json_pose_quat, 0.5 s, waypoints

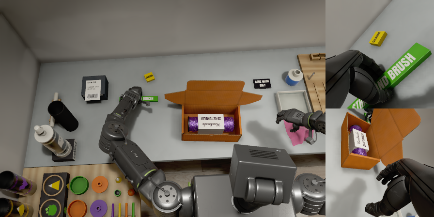R 372 -280 992, 0 0 -100, 70 71 0, 48, tips 12 9 105, 18 70 106, 3 70 105, -11 71 102, -23 72 92. L 638 343 793, 0 1 -100, -99 10 0, 25, tips 13 -18 104, 17 -56 105, 3 -55 105, -11 -55 102, -23 -51 92. Base. Camera -39 188 2113, 42 3 -91, -4 -100 -5
{"right": {"position": [0.372, -0.280, 0.992], "rotation": [0.001, 0.379, 0.925, 0.001], "gripper": 0.048, "thumb": [0.012, 0.009, 0.105], "index": [0.018, 0.070, 0.106], "middle": [0.003, 0.070, 0.105], "ring": [-0.011, 0.071, 0.102], "little": [-0.023, 0.072, 0.092]}, "left": {"position": [0.638, 0.343, 0.793], "rotation": [0.003, -0.669, 0.743, 0.001], "gripper": 0.025, "thumb": [0.013, -0.018, 0.104], "index": [0.017, -0.056, 0.105], "middle": [0.003, -0.055, 0.105], "ring": [-0.011, -0.055, 0.102], "little": [-0.023, -0.051, 0.092]}, "base": [0.000, 0.000, 0.000]}

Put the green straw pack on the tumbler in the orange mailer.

{"left": {"position": [0.639, 0.343, 0.834], "gripper": 0.010, "thumb": [0.013, -0.031, 0.101], "index": [0.017, -0.049, 0.104], "middle": [0.003, -0.051, 0.104], "ring": [-0.011, -0.054, 0.102], "little": [-0.023, -0.052, 0.092]}}
